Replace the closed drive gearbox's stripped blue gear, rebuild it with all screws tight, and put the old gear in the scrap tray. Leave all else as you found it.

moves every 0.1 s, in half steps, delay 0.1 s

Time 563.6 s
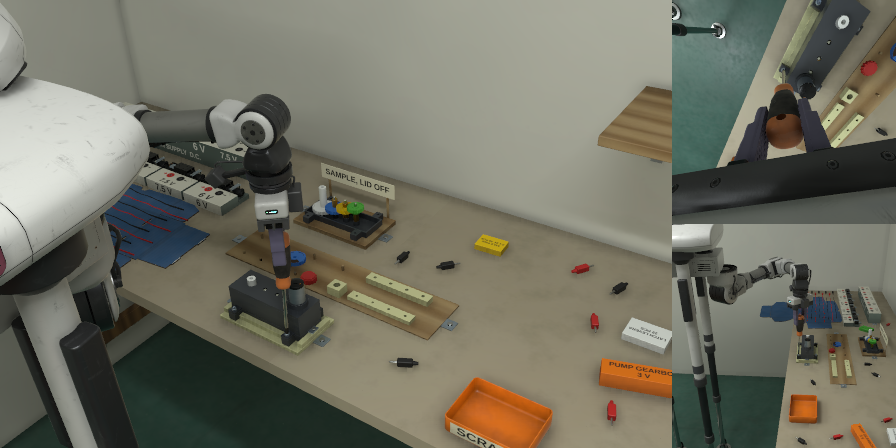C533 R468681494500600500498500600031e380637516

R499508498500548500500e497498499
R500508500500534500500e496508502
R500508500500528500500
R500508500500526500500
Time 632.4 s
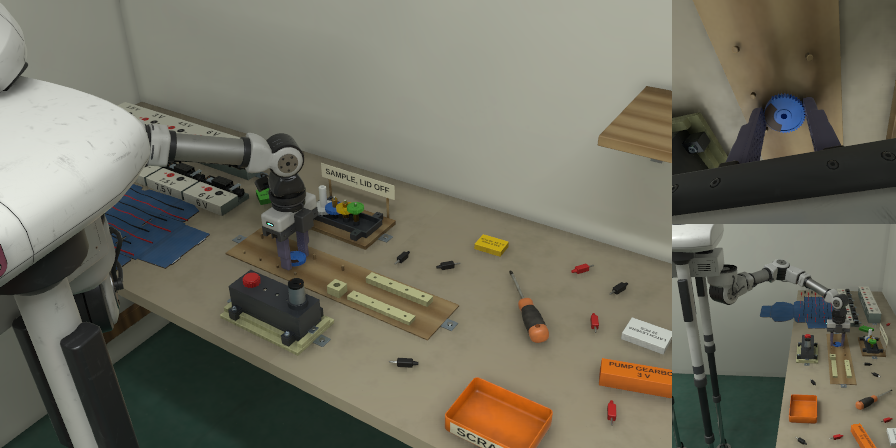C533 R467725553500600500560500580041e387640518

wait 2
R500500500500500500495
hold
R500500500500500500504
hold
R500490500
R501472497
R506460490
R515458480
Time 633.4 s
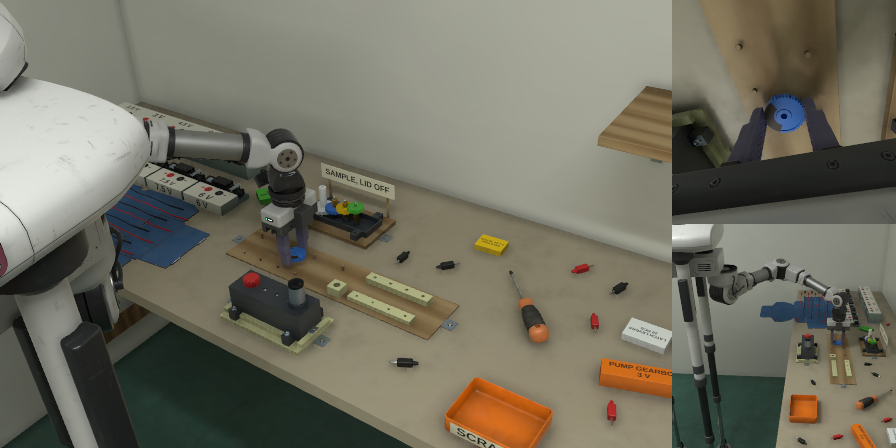C533 R467721553500600500560500580040e387639518

R529466459
R548474434
R563482414
R573486402
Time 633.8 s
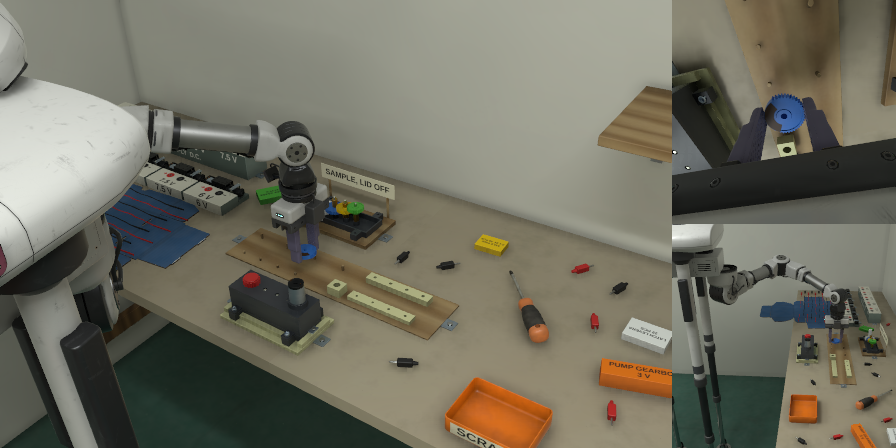C533 R475715542500600500560500580040e389634518

R574488397
R576488396
R576486396
R576486396
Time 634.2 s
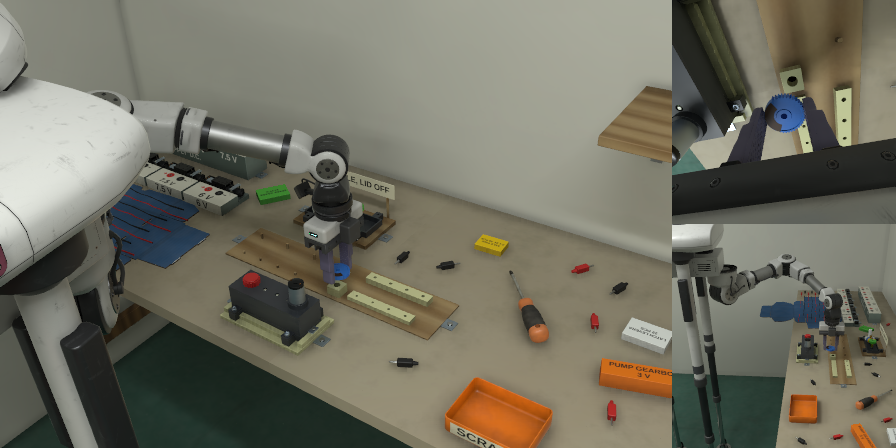C533 R491712521500600500560500580040e401631519

R576486396500500500500
R576488396
R576488396
R574488397
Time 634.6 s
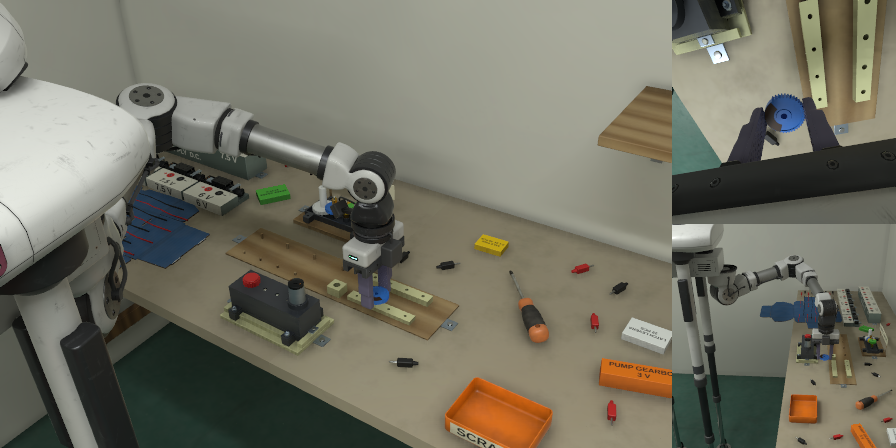C533 R507709499500600500560500580040e419629519

R574490397500500500500
R576492396
R578496395
R576498396500500500500
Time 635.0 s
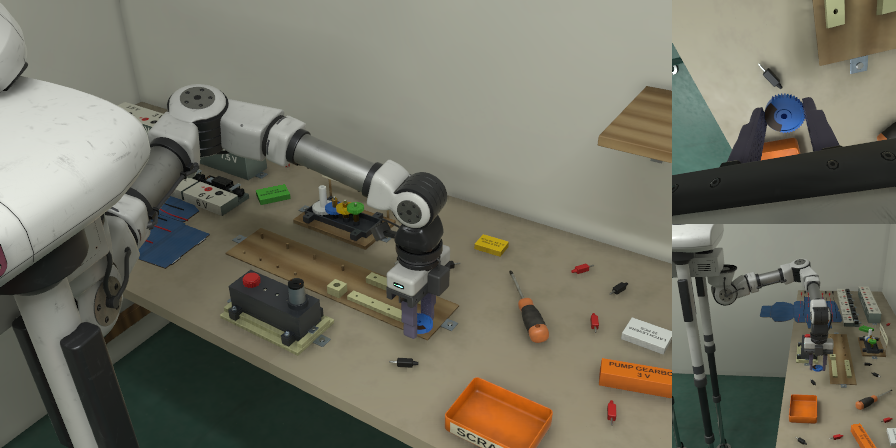C533 R524707477500600500560500580040e440629514

R574500397
R573502400
R564514411
R551530431
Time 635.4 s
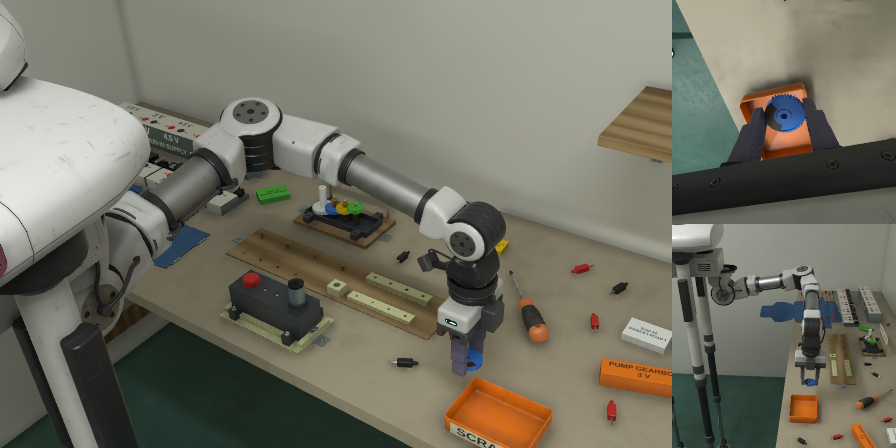C533 R540707455500600500560500580040e461631503

R534540452
R522540472
R511530486500500500500
hold
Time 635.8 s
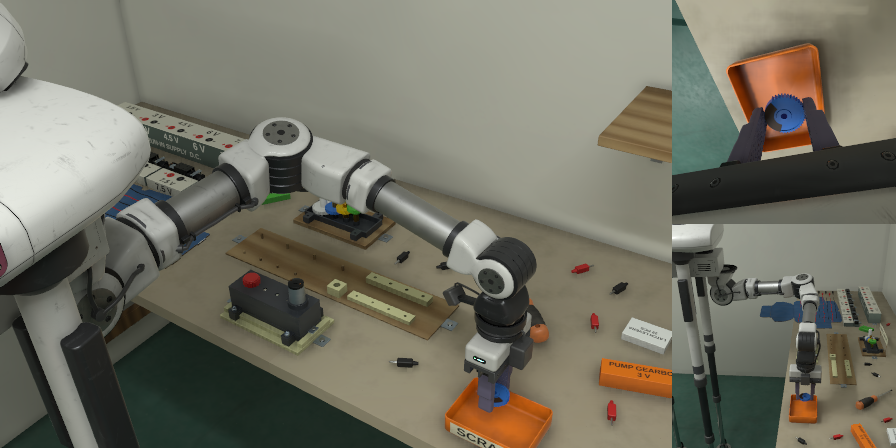C533 R547716446500600501560500580040e473637494

hold
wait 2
R500500500
R501504497
R505508496
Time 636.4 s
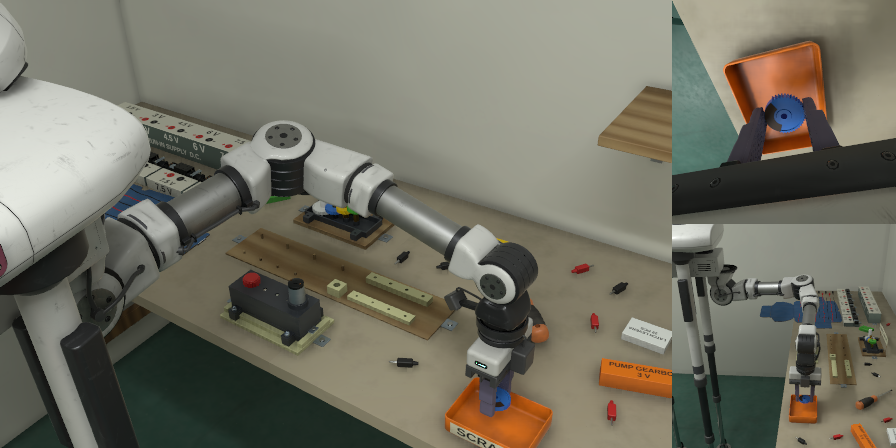C533 R547716446500600500560500580040e473637494

R505510496
R503510496
R501512497
R501512497
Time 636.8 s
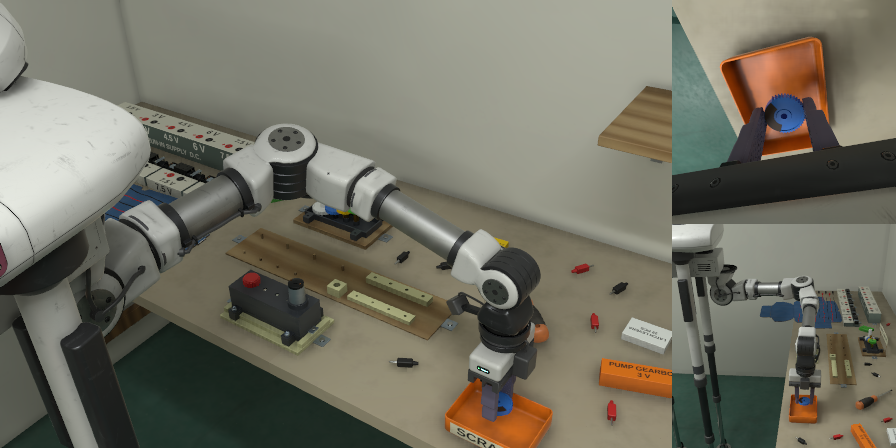C533 R547718445500600500560500580040e474639493

R501512497
R501510497
R500512500
R500512500
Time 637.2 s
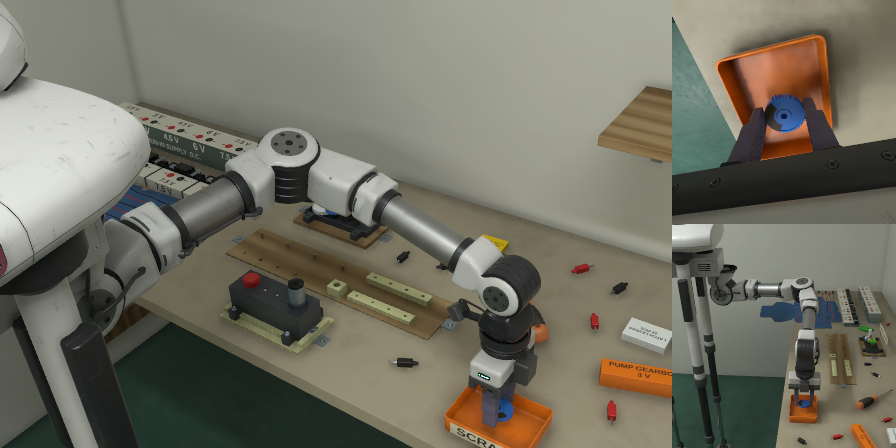C533 R548720444500600500560500580040e474640493

R500512500
R502510499
R500512500
R500512500
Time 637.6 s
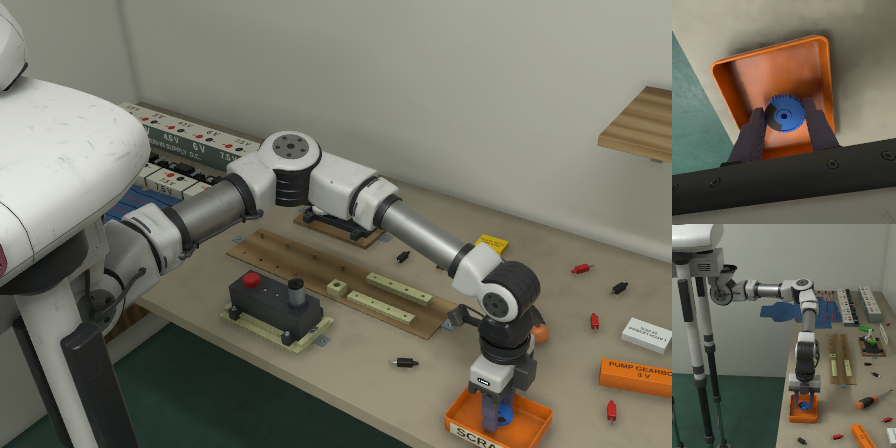C533 R548723444500600501560500580040e475641493

R500512500
R500510500
R500512500
R500500500
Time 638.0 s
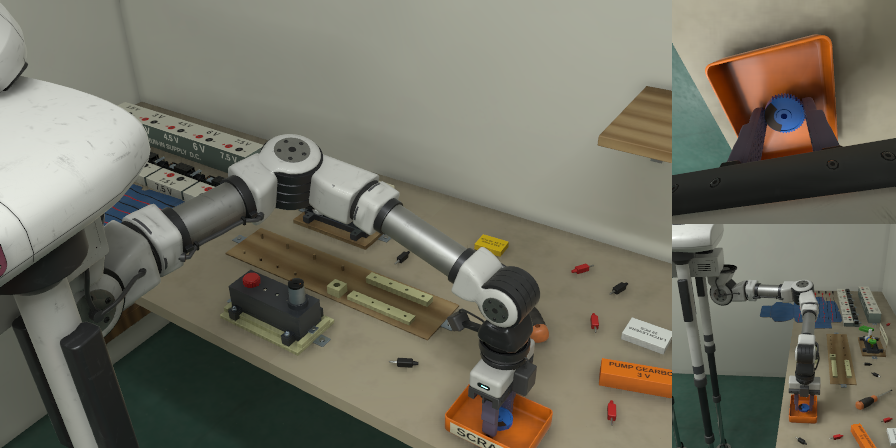C533 R548725444500600500560500580040e475642493

hold
hold
hold
hold
hold
